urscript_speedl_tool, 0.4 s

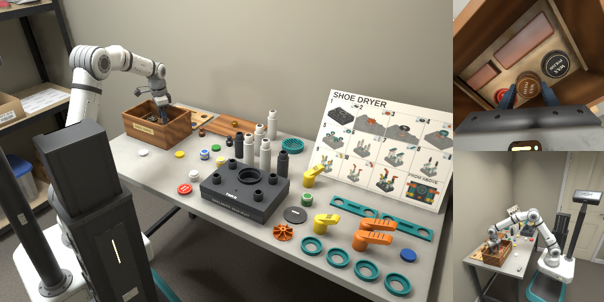R -309 694 1317, 0 100 0, -40 0 92, 50. Base. Camera 752, -2 55 83, 100 4 0

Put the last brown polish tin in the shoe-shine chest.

speedl(in_tool([0.000, 0.000, 0.023, 0.00, 0.00, 0.00]), a=5)
rq_move(165)
set_base([0.000, 0.000, 0.000])
